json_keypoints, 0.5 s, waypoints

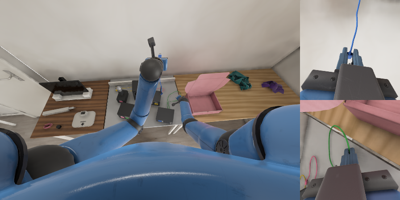R 609 -360 38, 58 -14 -80, -70 -59 -40, 3. L 536 -92 611, 82 -27 -51, 25 96 -12, 16. Base. Camera 96 -6 973, 49 -4 -87, -8 -100 0
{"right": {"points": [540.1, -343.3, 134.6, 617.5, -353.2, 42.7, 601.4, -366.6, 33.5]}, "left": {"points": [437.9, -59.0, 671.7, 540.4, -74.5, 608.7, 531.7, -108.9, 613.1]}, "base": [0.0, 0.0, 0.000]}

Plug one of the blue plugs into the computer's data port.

{"right": {"points": [539.4, -343.6, 134.1, 615.8, -354.3, 41.6, 601.8, -366.1, 33.5]}, "left": {"points": [437.5, -57.8, 671.9, 538.2, -80.9, 610.0, 533.3, -100.1, 612.4]}, "base": [-0.1, -0.2, -0.001]}
